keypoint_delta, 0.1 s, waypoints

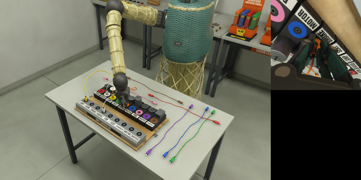R -79 945 1122, 5 95 32, -98 -1 18, 14. Base. Camera 1034, -1 60 80, 100 1 0

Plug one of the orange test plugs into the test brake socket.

R499506501489500501517500496 B500500500
